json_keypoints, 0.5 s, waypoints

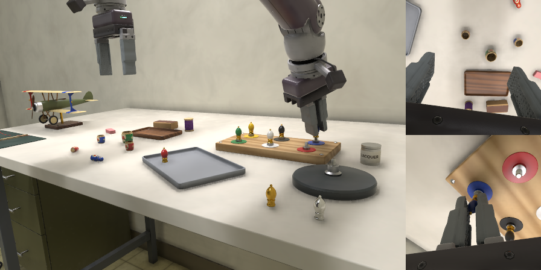R 720 -134 55, 38 3 -93, -85 40 -33, 13. L 484 234 189, 0 0 -100, 0 100 0, 94. Camera 103 -427 188, 68 70 -21, 71 -71 -4
{"right": {"points": [675.3, -137.3, 165.9, 734.4, -140.3, 60.2, 706.4, -127.2, 49.3]}, "left": {"points": [484.7, 233.8, 308.7, 484.4, 290.8, 188.7, 484.4, 176.8, 188.7]}}

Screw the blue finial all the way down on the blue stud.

{"right": {"points": [676.4, -136.2, 163.9, 721.5, -142.5, 52.5, 722.0, -122.5, 53.3]}, "left": {"points": [485.1, 233.8, 308.5, 484.9, 290.9, 188.5, 484.9, 176.9, 188.5]}}
